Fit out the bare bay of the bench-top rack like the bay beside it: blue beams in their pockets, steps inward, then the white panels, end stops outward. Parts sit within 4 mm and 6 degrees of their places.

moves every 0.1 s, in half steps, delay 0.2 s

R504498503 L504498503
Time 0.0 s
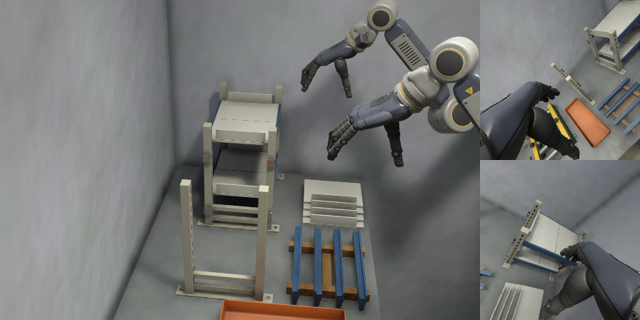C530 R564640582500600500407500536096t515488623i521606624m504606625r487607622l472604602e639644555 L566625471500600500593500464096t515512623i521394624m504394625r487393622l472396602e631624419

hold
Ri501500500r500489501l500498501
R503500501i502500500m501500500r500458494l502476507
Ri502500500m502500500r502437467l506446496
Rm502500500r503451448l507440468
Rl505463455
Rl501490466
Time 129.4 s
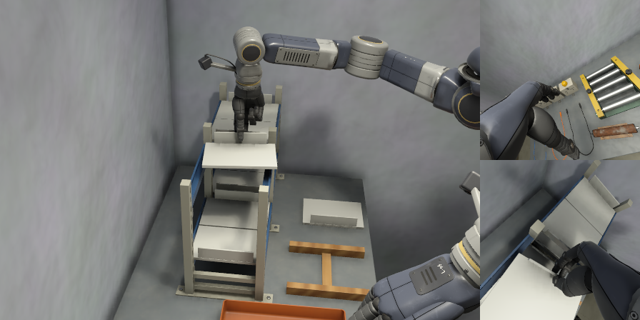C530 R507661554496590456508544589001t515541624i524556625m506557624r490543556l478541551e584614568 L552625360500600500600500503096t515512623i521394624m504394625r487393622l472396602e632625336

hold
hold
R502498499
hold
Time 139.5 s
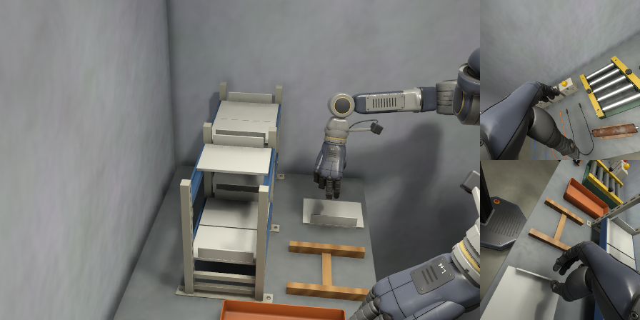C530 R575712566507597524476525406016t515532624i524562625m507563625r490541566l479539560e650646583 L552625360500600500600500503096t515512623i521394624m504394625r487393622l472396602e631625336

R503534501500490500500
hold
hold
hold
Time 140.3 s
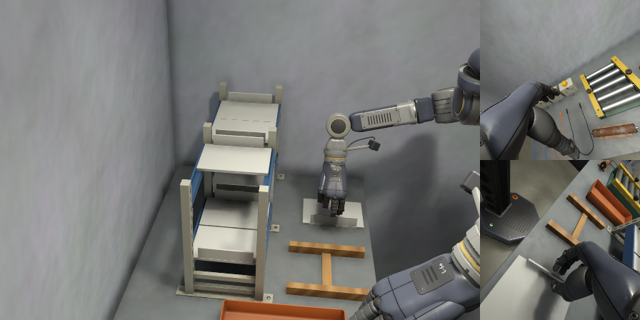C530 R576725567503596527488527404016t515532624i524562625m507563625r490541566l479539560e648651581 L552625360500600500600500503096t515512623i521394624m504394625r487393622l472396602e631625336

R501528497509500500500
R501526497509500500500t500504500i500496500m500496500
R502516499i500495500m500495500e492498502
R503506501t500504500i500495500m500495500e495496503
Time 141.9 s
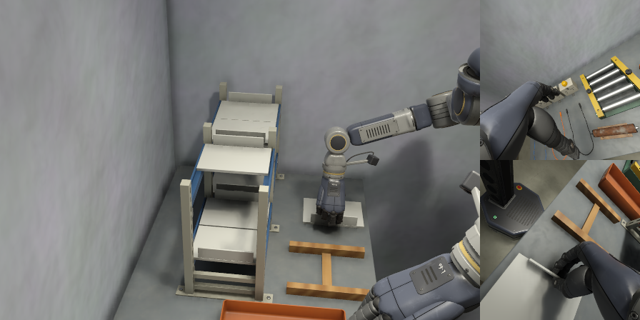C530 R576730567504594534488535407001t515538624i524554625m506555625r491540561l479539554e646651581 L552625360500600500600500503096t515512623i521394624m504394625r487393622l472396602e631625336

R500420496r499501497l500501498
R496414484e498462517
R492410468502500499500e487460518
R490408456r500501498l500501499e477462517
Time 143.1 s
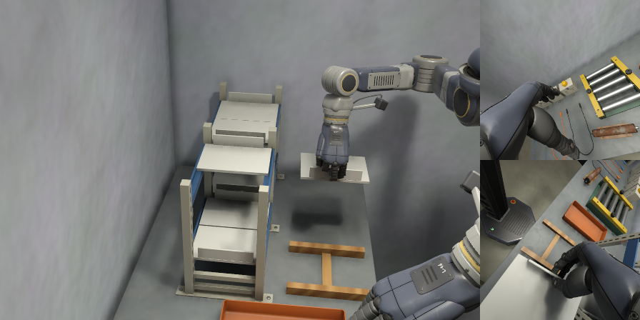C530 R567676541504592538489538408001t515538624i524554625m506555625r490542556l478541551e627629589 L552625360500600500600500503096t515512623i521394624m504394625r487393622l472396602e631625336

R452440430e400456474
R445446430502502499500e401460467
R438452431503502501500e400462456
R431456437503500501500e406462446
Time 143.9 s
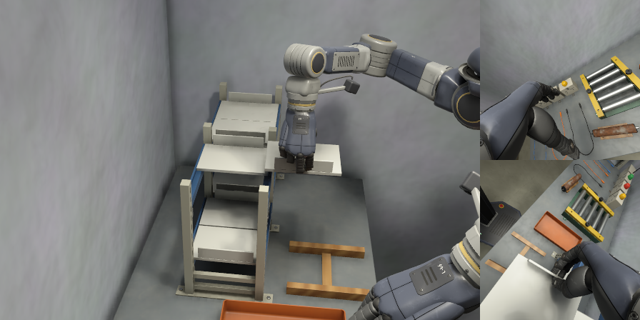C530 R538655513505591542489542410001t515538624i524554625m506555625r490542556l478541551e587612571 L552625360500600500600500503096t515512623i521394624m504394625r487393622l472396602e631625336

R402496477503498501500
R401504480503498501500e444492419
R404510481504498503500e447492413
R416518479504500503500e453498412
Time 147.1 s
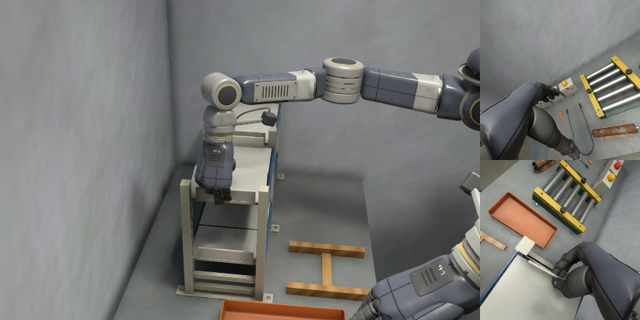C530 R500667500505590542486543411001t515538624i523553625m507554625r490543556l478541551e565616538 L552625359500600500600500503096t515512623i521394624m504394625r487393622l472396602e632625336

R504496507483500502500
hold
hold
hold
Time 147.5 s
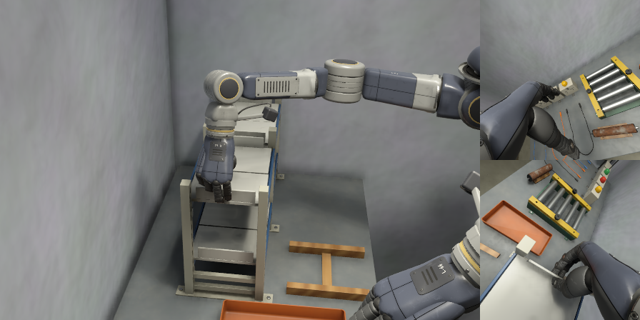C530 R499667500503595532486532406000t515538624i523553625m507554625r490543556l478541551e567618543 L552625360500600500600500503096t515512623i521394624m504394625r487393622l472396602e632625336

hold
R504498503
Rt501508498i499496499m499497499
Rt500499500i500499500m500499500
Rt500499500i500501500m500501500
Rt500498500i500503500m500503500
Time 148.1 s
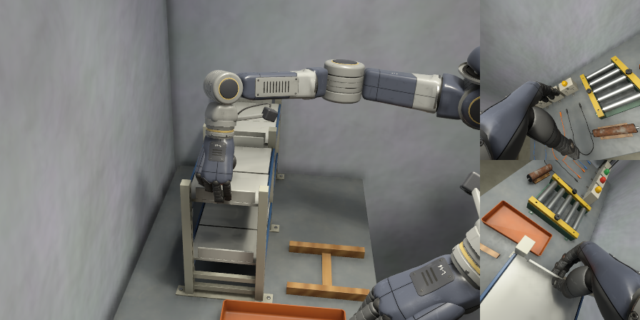C530 R499667500503595532486532406001t515537624i523553625m507554625r490543556l478541551e567618543 L552625360500600500600500503096t515512623i521394624m504394625r487393622l472396602e632625336

Rt500497500i500505500m500504500
Rt500495500i500507500m500507500r500499502l500499502
Rt500496500i500506500r500498506l500499504
Rt500498500r500499504l500499503
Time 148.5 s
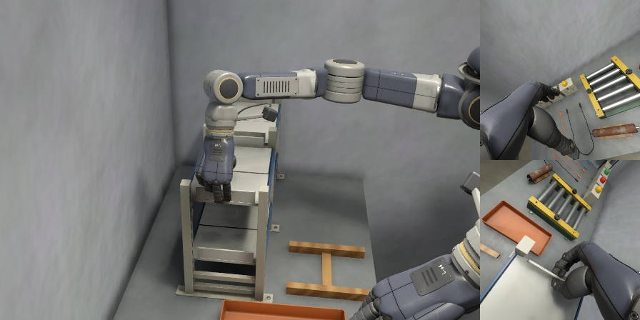C530 R499667500503595532486532406008t515534624i523557625m507558625r490543556l478541551e567618543 L552625360500600500600500503096t515512623i521394624m504394625r487393622l472396602e632625336

Rm499501500l501499505
Ri501501500r500498503
Rr500498504l501499504
Rl500500502
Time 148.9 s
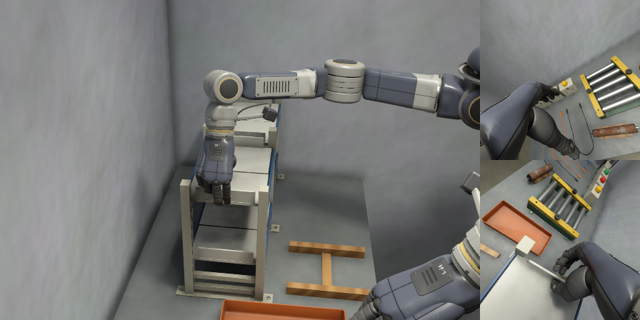C530 R499667500503595532486532406016t515531624i523562625m507562625r490541560l479540556e567618543 L552625360500600500600500503096t515512623i521394624m504394625r487393622l472396602e632625336

Rr500500502
hold
Rr500501501
R504486503t500492500i500508500m500509500r500501501
R504460503t500488500i500512500m500512500
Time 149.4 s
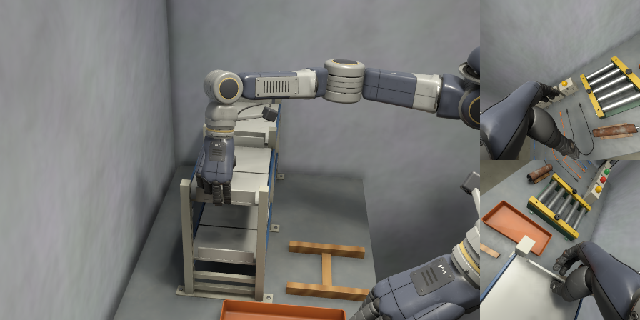C530 R499667500503595532486532406016t515531624i524563625m506562625r490539565l478539559e567618543 L552625360500600500600500503096t515512623i521394624m504394625r487393622l472396602e632625336

R513438502t500490500
R526432502e510464515
R548442504
R573456505
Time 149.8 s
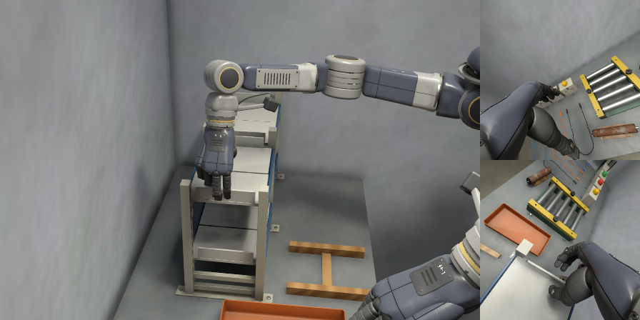C530 R501658500503595532486532406038t515520624i524574625m506574625r490540566l479539559e567612544 L552625359500600500600500503096t515512623i521394624m504394625r487393622l472396602e632625336

R593470505
R605478506e543498568
R609482505e544494562
R611482505e546494557
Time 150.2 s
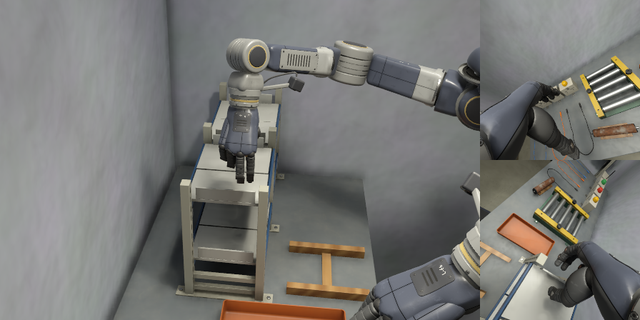C530 R517649500503595532485532406040t515520624i524574625m506574625r490540566l479539559e575610558 L552625360500600500600500503096t515512623i521394624m504394625r487393622l472396602e632625336

R601484503e540496545
R583486503e535496536
R554492503
R523496501
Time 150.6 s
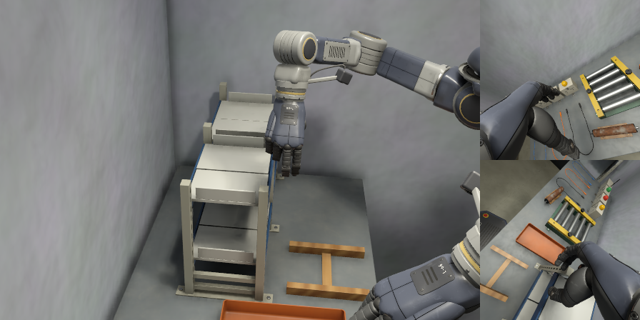C530 R539645501502595532485532406040t515520624i524574625m506574625r490540566l479539559e585609569 L552625360500600500600500503096t515512623i521394624m504394625r487393622l472396602e632625336

hold
hold
hold
R504500503
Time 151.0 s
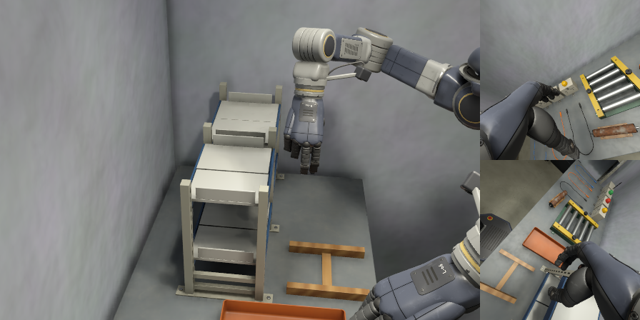C530 R544645501503595532485532406040t515520624i524574625m506574625r490540566l479539559e586609570 L552625360500600500600500503096t515512623i521394624m504394625r487393622l472396602e631625336

hold
hold
hold
hold
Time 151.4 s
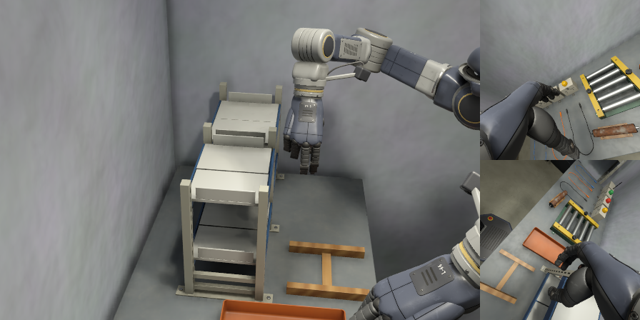C530 R544645501503595532486532406040t515520624i524574625m506574625r490540566l479539559e586609570 L552625360500600500600500503096t515512623i521394624m504394625r487393622l472396602e631625336

hold
hold
hold
hold
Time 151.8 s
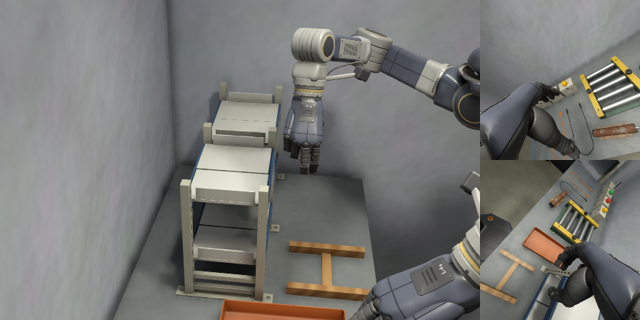C530 R544645501503595532486532406040t515520624i524574625m506574625r490540566l479539559e586609570 L552625360500600500600500503096t515512623i521394624m504394625r487393622l472396602e631625336

hold
hold
hold
hold
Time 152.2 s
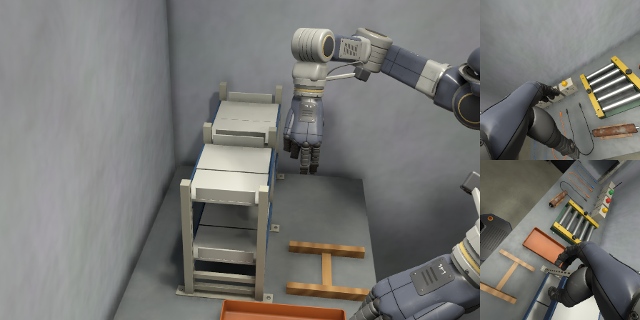C530 R544645501503595532486532406040t515520624i524574625m506574625r490540566l479539559e586609570 L552625360500600500600500503096t515512623i521394624m504394625r487393622l472396602e631625336

done
